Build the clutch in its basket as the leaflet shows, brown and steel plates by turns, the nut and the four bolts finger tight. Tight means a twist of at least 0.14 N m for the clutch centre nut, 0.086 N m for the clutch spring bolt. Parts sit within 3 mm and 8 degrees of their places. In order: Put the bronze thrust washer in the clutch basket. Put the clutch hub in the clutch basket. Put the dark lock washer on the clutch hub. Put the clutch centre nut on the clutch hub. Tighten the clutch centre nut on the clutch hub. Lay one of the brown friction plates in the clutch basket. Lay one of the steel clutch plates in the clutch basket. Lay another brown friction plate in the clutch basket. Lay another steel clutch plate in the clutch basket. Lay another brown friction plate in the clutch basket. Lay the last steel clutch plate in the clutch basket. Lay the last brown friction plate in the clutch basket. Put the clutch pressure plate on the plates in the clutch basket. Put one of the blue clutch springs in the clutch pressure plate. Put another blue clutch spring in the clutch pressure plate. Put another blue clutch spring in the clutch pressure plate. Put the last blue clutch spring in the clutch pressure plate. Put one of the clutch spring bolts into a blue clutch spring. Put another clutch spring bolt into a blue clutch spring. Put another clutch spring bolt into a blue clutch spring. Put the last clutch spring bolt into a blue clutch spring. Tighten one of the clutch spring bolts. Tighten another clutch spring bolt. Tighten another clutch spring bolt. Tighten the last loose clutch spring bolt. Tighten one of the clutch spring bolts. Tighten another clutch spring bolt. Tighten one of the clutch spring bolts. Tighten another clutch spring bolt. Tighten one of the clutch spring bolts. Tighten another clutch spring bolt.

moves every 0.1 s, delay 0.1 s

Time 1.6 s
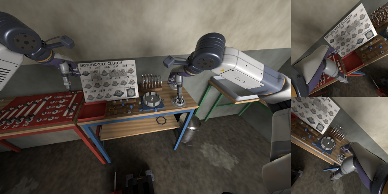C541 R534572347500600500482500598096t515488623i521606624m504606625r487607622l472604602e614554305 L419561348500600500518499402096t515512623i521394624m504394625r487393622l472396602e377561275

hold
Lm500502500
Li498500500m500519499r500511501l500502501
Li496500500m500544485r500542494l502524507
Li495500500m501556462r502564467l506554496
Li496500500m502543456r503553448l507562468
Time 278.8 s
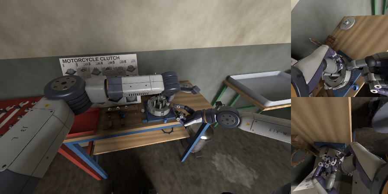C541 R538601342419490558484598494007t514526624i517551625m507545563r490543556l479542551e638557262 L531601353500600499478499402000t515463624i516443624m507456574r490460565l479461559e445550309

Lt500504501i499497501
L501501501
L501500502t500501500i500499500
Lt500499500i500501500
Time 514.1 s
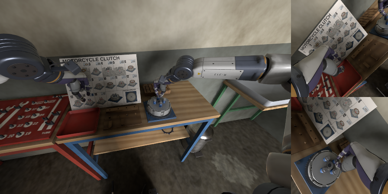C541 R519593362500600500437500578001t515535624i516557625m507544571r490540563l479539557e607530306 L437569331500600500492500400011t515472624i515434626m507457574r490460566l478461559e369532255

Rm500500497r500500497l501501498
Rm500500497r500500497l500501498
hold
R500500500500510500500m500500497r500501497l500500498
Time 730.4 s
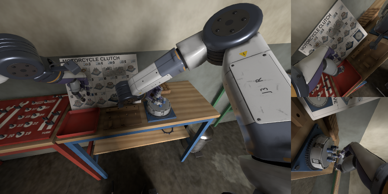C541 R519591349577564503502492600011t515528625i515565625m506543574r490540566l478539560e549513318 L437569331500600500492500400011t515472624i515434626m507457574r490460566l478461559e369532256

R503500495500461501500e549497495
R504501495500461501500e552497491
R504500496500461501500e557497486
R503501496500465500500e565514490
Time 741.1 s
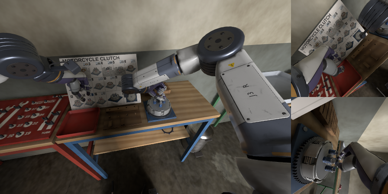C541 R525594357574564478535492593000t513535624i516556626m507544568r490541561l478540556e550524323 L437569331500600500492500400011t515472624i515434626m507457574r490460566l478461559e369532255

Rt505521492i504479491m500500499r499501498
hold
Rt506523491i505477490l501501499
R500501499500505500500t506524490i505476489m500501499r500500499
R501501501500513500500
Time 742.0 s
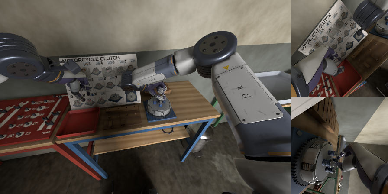C541 R526594357570564468548491587000t513535624i517556625m507544566r490542559l478541553e548526324 L437569331500600500492500400011t515472624i515434626m507457574r490460566l478461559e369532255

Rt507530486i505471485m500500498l500501499
Rt507531486i506470484r500501499
Rt507532485i506469483m500500499
hold
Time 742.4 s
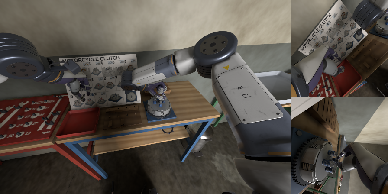C541 R526594357569564467549492587000t513535624i516555625m507545564r490543557l478541552e548526324 L437569331500600500492500400011t515472624i515434626m507457574r490460566l478461559e369532255

Rt508534483i507468482m500501499r500500499l501500499
R500501499500501500500t508535482i507467481
R500501500500508500500i507466480e490498498
R501501501500515500500e483497497
R500501501500512500500
Rt509536481i507466480m500500499r500501499
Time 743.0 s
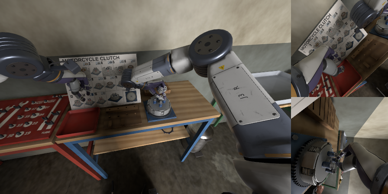C541 R526594357565564459560491580000t513535624i517555625m507545564r490542557l479541551e545525323 L437569331500600500492500400011t515472624i515434626m507457574r490460566l478461559e369532255

hold
hold
hold
R500500500500500500500
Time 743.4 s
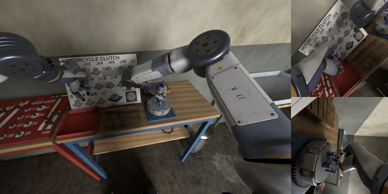C541 R526594357564564458561491579000t513535624i516555625m507545563r490543556l479541551e544526323 L437569331500600500492500400011t515472624i515434626m507457574r490460566l478461559e369532255

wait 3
Rt506523491i504478490
Rt501504499i501496499
Rt500498500i500502500
Rt500496500i499504500
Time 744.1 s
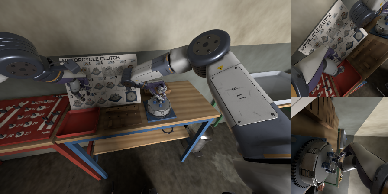C541 R526594357564564458561491579002t513534624i517556626m507545563r490543556l479541551e544525323 L437569331500600500492500400011t515472624i515434626m507457574r490460566l478461559e369532255

Rt501493500i499508500m500500502r500499501l500499501
Rt502493500i499509500m500501504r500500503l500499504
Rt501496500m500499505r500499504l500499503
Rt501500500i499502500m499498507r500499503l501499506
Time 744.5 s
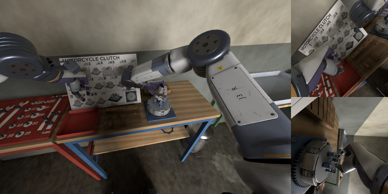C541 R526594357564564458561491579013t514527624i515565626m507546565r490543558l478540553e544526323 L437569331500600500492500400011t515472624i515434626m507457574r490460566l478461559e369532255

Rm499499504r500498506
Ri500499500m499501503
Rm500500502r500499504l500500502
Rm500500502r500500502
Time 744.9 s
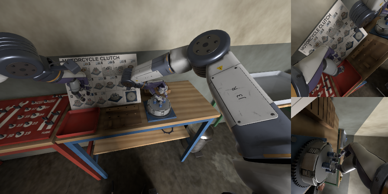C541 R526594357564564458561491579012t515528624i515566626m506544572r490540565l479539559e544526323 L437569331500600500492500400011t515472624i515434626m507457574r490460566l478461559e369532255

Rm500500502
Rm500500502r500500501
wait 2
R500497499t500502500i500497499m500500501
R499494499499499500500t501506499i501492498m500500499r500500499l500500499
R499493498499492500500t500502499i500496499m500500501r499500500l500499500e501488495
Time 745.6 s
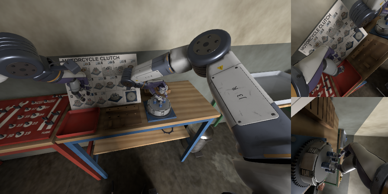C541 R526593357564564458561491579010t515529624i515564625m506544574r490540566l479540559e544525323 L437569331500600500492500400011t515472624i515434626m507457574r490460566l478461559e369532255

R499493498500484500500t501507498i501493498m500500498r500500498l500500499
R499493496500476500500t500498501i499504501m500500501r500500501l500500501
R498494496500472500500t500497501
R499496496500470500500
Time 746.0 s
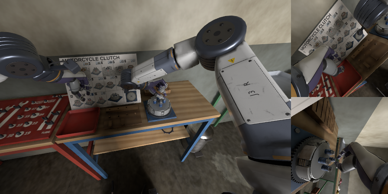C541 R525590357573564476538491592004t515533623i516560624m506544573r490540565l478539559e546519320 L437569331500600500492500400011t515472624i515434626m507457574r490460566l478461559e369532255

R498498497500472500500
R492500503500480500500
R484502511500490500500
R482505514499496500500
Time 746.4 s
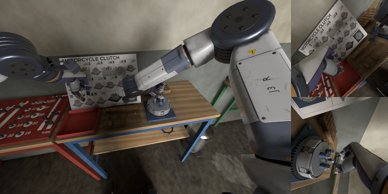C541 R523589358577564502505491599009t515529624i515564625m506544574r490540566l478539560e552512318 L437569331500600500492500400011t515472624i515434626m507457574r490460566l478461559e369532256

R484508512499497500500e492512507
R491509507e499514508
R498509503e502513507
R501507500e502508504
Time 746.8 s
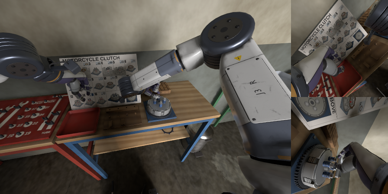C541 R518593362577564504502492600009t515529624i515564625m506544574r490540566l478539560e549517320 L437569331500600500492500400011t515472624i515434626m507457574r490460566l478461559e369532255

R500504500
R499502500
R500501500
hold
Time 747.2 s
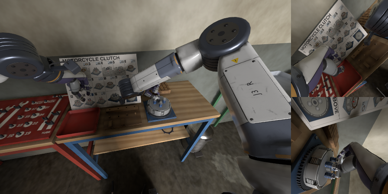C541 R518594362577564504502492600009t514529624i515564625m506544574r490540566l478539560e549519321 L437569331500600500492500400011t515472624i515434626m507457574r490460566l478461559e369532256

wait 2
Rt501505500i501496500
R500500500500499501500i500496500
Ri500496500
Rt500499500i500495500
Rt501509497i501491497m500500499r500500499l501500499
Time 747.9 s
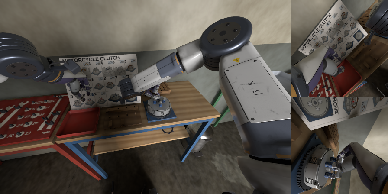C541 R518594362576564504501492600005t515532624i515561625m506544574r490540566l478539560e549519321 L437569331500600500492500400011t515472624i515434626m507457574r490460566l478461559e369532256

R500501501t502515495i503486495m500500497r500500497l501500497
Rt501509498i501494497
R500501500500502500500t502508498i501494498m500500497r500500497
R500501501500508500500t502509498i501492498m500500497r500500497l500500498
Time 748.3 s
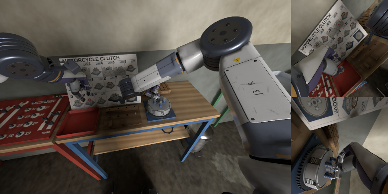C541 R518594362576564505501492600001t514535623i516558625m506544572r490540564l479539557e549519321 L437569331500600500492500400011t515472624i515434626m507457574r490460566l478461559e369532256

R500501503500516500500i501490497m500500497
R500501503500519500500t503510497i502489496m500500497r500501498l500501498
R500501503500519500500t503513496i502488496m500500497r500501498l500501498
R500501501500512500500t504515495i502488495
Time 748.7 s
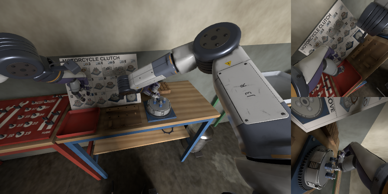C541 R518594363575565488523492597001t513535624i516557625m506544568r490541561l479540555e544524322 L437569331500600500492500400011t515472624i515434626m507457574r490460566l478461559e369532256

R500501500t504516495i502487495
Rt505517494i502486495
Rt505518494i503485495
Rt505519493i503484494
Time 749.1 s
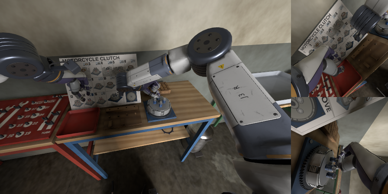C541 R518594363574565482530492595000t513535624i516557625m507544567r490541560l479540554e543524322 L437569331500600500492500400011t515472624i515434626m507457574r490460566l478461559e369532255

Rt505520493i503483493
Rt505522492i503481492
Rt505523491i503480491
Rt506524491i503479491
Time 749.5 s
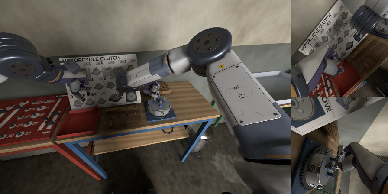C541 R518594363574564483530491595000t514536624i517557625m506544567r490541560l479540554e543524322 L437569331500600500492500400011t515472624i515434626m507457574r490460566l478461559e369532256

R499504501499505500500t504524490i500477489r499501499
R500504502499513500500t504525489m500500499
R501501503499518500500t507526489i505476489l500500499
R502501503499520500500t508527488i505475488r500500499
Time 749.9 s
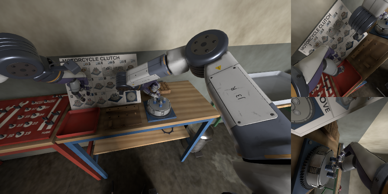C541 R518594363572564474541491591000t513536624i516557625m506544566r490542559l478541554e540527323 L437569331500600500492500400011t515472624i515434626m507457574r490460566l478461559e369532256

R501501502500516500500t507528487i505474487m500500499e488510501
R500501501500508500500t507530486i505473487l500501499
hold
Rt508531485i505472485m500500499r500501499
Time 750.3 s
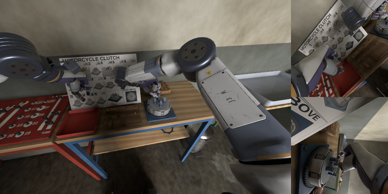C541 R518594363566564461556492582000t513536624i517556625m507544565r490542558l478541553e537530323 L437569331500600500492500400011t515472624i515434626m507457574r490460566l478461559e369532255

Rt508532484i505471484
Rt509533483i506470483r500501499
Rt509534482i506469483m500501499l501500499
Rt509535481i506469482r500500499
hold
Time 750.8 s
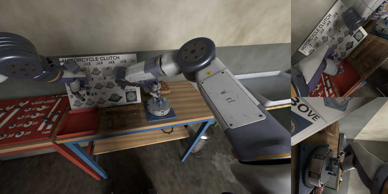C541 R518594363566564461556492582000t513536624i516556625m507544564r490543557l478541552e537530323 L437569331500600500492500400011t515472624i515434626m507457574r490460566l478461559e369532256

R500501500500501501500
R500501501500505501500e494498498
R501501501500509500500
R500501501500507500500e491500498
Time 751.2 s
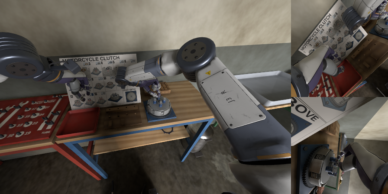C541 R518594363564565459560492580000t514536624i516556625m507545564r490543557l479541551e535530323 L437569331500600500492500400011t515472624i515434626m507457574r490460566l478461559e369532256

hold
hold
hold
hold
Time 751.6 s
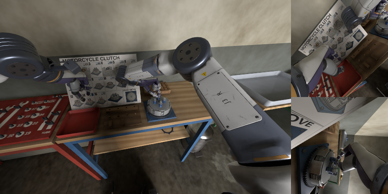C541 R518594363562565456563492577000t514536624i516556625m507545564r490543557l479541551e534529323 L437569331500600500492500400011t515472624i515434626m507457574r490460566l478461559e369532256

Rt505519493i503483493
Rt499500500i500499500
Rt500498500i500502500
Rt500496500i499504500
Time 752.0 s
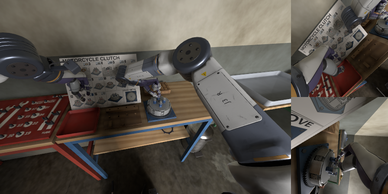C541 R518594363562565456563492577002t513534624i516558625m507545564r490543557l479541551e534529323 L437569331500600500492500400011t515472624i515434626m507457574r490460566l478461559e369532256

Rt501493500i499507500m500500502r500499502l500499501
Rt502493500i499508500r500499504l500499504
Ri499507500m500497505l500499503
Rt501499500i499502500m500499504r500497504l501499506
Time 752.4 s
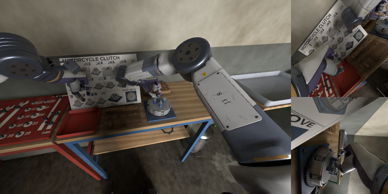C541 R518594363562565456563492577012t514528624i516565625m507545565r490541559l478540554e534530322 L437569331500600500492500400011t515472624i515434626m507457574r490460566l478461559e369532255

Rm500499507r500499505
Ri500498500r500499505
Rm500500505l500500502
hold
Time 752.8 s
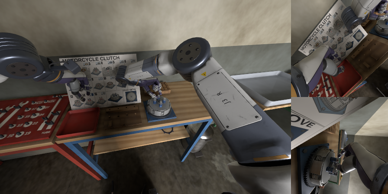C541 R518594363562565456563492577012t515528624i515566625m507543572r490540565l479540558e534530322 L437569331500600500492500400011t515472624i515434626m507457574r490460566l478461559e369532255

hold
hold
R499500498500487500500
R498500496500473500500
R498500495500466500500
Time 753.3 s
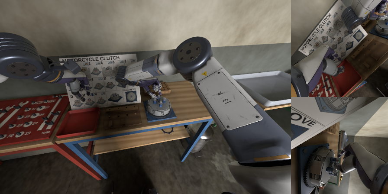C541 R518594363565564460558492581011t515528624i515565625m507543574r490540566l479539559e535528322 L437569331500600500492500400011t515472624i515434626m507457574r490460566l478461559e369532255

R499500495500466500500
R500501494500466500500e529486498
R501502494500466500500e538495502
R501501495500466500500t501497501e541498502
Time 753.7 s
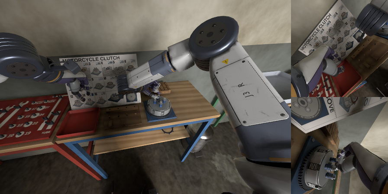C541 R518594362577564500507492599009t514530624i515565625m507543574r490540566l479539559e549518320 L437569331500600500492500400011t515472624i515434626m507457574r490460566l478461559e369532256

R502500496500467500500e539493497
R502500496500467500500t501498501
R502500496500469500500t500500501
R501500497500480500500t500501500
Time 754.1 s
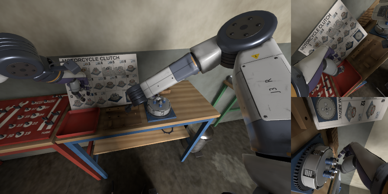C541 R518594362570564532465492593012t515527625i515565625m507543574r490540566l479539559e561516319 L437569331500600500492500400011t515472624i515434626m507457574r490460566l478461559e369532255

hold
hold
hold
hold
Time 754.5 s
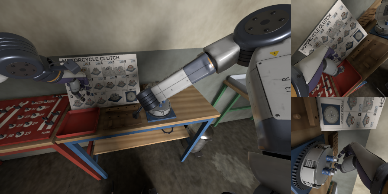C541 R518594362563564544449492585011t515528625i515565625m507543574r490540566l479539559e567514317 L437569331500600500492500400011t515472624i515434626m507457574r490460566l478461559e369532255

hold
hold
hold
Rt500505500i500496500
hold
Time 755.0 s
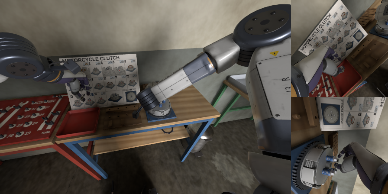C541 R518594362563564544449492586011t515528625i515565625m507543574r490540566l479539559e567514318 L437569331500600500492500400011t515472624i515434626m507457574r490460566l478461559e369532255

Rt500505500i500496500
Rt500500499i500496500
Ri500496500
Ri501496500
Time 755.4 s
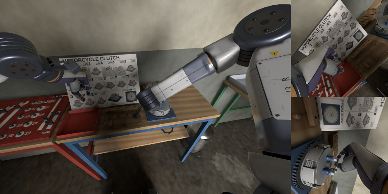C541 R518594362563564544449492586006t515531625i515561625m507543574r490540566l479539559e567514318 L437569331500600500492500400011t515472624i515434626m507457574r490460566l478461559e369532256

R500500500t501506499i501495499
R500500500500501500500t501517496i502487495m500500497r500501498l500500498
R500500500499508500500t501512497i501492497r500500497
R499501502499516500500t501507499i501494498m500500497l501500497
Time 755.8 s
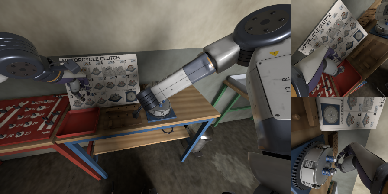C541 R518594362564564543450492586002t515533624i516558625m507543574r490540565l479540559e566514318 L437569331500600500492500400011t515472624i515434626m507457574r490460566l478461559e369532256

R498501503500520500500t502506499i501493498m500500497r500500497
R498501502500519500500t502507498i501492497m500500497l500501498
R499501501500512500500t503511497i501491497m500500497r500501498l500501498
Rt504512496i502489496
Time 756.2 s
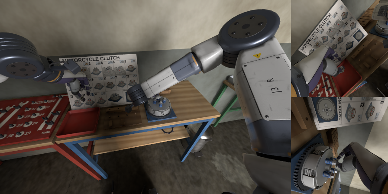C541 R518594362572564526472492596001t513534624i516557625m507544570r490540562l479540556e558516320 L437569331500600500492500400011t515472624i515434626m507457574r490460566l478461559e369532256

Rt504513496r500501499
Rt504514496i502488496
Rt504515495i502486495
Rt505516495
Rt505517494i503484494
Rt505519493i503483493
hold
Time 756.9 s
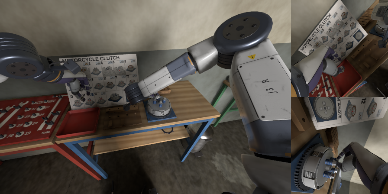C541 R518594362573564524476492597000t513535624i516557625m507544568r490541560l479541555e557517320 L437569331500600500492500400011t515472624i515434626m507457574r490460566l478461559e369532255

R500501500500505500500t506521492i503481492m500500499r500500499
R500501502500513500500
R500501502500514500500t506523491i504479491l500500499
R500501501499508500500
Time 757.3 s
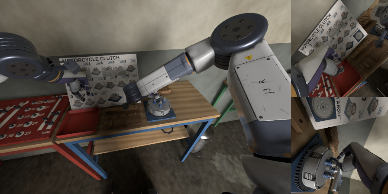C541 R518594362575564515487492599000t513535624i516556625m507544567r490541560l479541554e553519321 L437569331500600500492500400011t515472624i515434626m507457574r490460566l478461559e369532256

Rt507525490i505478490m500501499r499501499
Rt507526489i504477489l500500499
R500501499t507527488i505476489m500500498
Rt507528488i505475488r500500499
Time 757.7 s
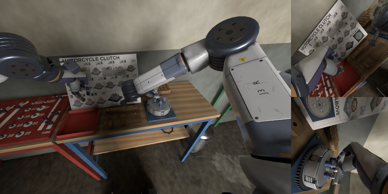C541 R518594362576564512491492599000t513535624i516556625m507544566r490542559l478541554e553519321 L437569331500600500492500400011t515472624i515434626m507457574r490460566l478461559e369532256

Rt507529487i505474487
hold
Rt508530486i506472486m500501499r500501499l500501499
R500501500500501500500t508531485i506471485
R500501501500508500500t508532484i506470484r500501499
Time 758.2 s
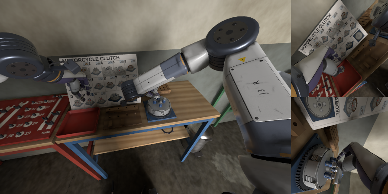C541 R518594362576564512491492599000t513536624i516556625m507545565r490542558l478541552e553519321 L437569331500600500492500400011t515472624i515434626m507457574r490460566l478461559e369532256

R500501502500514500500t508533483i506470483
R500501501500512500500t509534483i507469483m500500499r500500499l501500499
Rt509535482i507468482
hold
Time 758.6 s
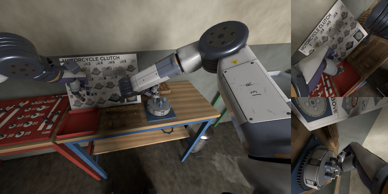C541 R518594362577564501505492600000t513535624i516556625m507545564r490543557l478542551e549521322 L437569331500600500492500400011t515472624i515434626m507457574r490460566l478461559e369532255

hold
hold
R500500500
hold
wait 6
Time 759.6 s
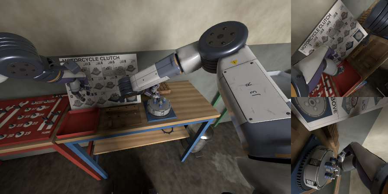C541 R518594362577564501505492600000t514535624i516556625m507545564r490542557l479541551e549521322 L437569331500600500492500400011t515472624i515434626m507457574r490460566l478461559e369532255

Rt507526489i505477489
Rt502508498i501493498
Rt500499500i500501500
Rt500497500i500503500
Rt500494500i499505500m500500501
Rt501493500i499508500m500498504r500499504l501498502
Rt502495500i499508500m500499504l500498505
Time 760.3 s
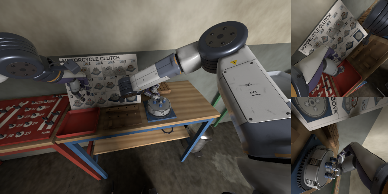C541 R518594362577564501505492600008t513530624i515562625m507545565r490542557l479541551e549521322 L437569331500600500492500400011t515472624i515434626m507457574r490460566l478461559e369532255

Rt502498500i500504500m499499507l500499504
Rt501500500r500498504l500499503
Ri500499500m499500505r500498504l500500502
Rt501501500
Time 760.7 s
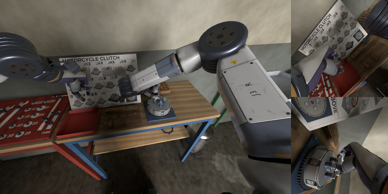C541 R518594362577564501505492600012t514528624i515566625m506543571r490540563l478539556e549521322 L437569331500600500492500400011t515472624i515434626m507457574r490460566l478461559e369532255

Rm500500502r500500502l500500502
Rm500500502r500500502
Rl500500502
Rr500501501l501500502
Rt502500501
hold
Rt502497501i500502500
R500498500t501490500i499508500
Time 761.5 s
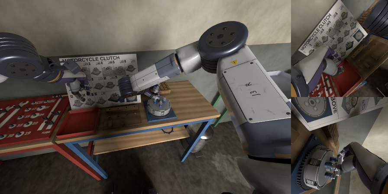C541 R518594362577564501505492600011t515528625i515566625m506543574r490540566l479539560e549521322 L437569331500600500492500400011t515472624i515434626m507457574r490460566l478461559e369532256

R500496500t501488500i500508500
R500494499500497500500t501488499
R500492499500492500500
R500492498500487500500t500500499
